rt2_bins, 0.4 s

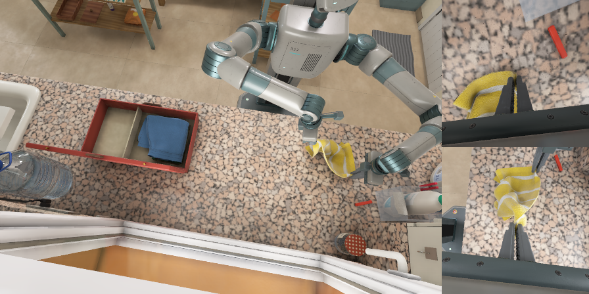R 548 60 1087, 3 37 -93, 100 -7 0, 5. L 622 307 944, 0 0 -100, 100 -5 0, 6. Base. Camera 940 -261 1987, -31 -5 -95, -17 98 1

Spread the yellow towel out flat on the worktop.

0 133 97 154 123 128 131 249 123 114 179 126 128 128 240 128 128 128
